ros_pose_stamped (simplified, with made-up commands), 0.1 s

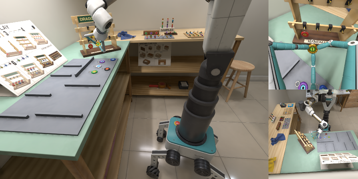R 724 -150 899, 61 -50 -62, -78 -52 -34, 28, tips 0 -21 166, 18 10 166, -17 10 166. Base. Camera 145 608 1143, 31 -75 -58, -93 -35 -5
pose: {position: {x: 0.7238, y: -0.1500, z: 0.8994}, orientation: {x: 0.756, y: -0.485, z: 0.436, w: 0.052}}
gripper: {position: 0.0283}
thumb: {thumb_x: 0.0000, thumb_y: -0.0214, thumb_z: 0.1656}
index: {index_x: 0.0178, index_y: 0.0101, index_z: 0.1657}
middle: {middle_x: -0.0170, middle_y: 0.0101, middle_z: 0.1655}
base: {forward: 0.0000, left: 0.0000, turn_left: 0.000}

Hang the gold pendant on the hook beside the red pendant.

pose: {position: {x: 0.7467, y: -0.1858, z: 0.9039}, orientation: {x: 0.709, y: -0.508, z: 0.488, w: 0.039}}
gripper: {position: 0.0135}
thumb: {thumb_x: 0.0000, thumb_y: -0.0112, thumb_z: 0.1605}
index: {index_x: 0.0064, index_y: 0.0022, index_z: 0.1592}
middle: {middle_x: -0.0065, middle_y: 0.0023, middle_z: 0.1595}
base: {forward: 0.0001, left: -0.0001, turn_left: 0.000}
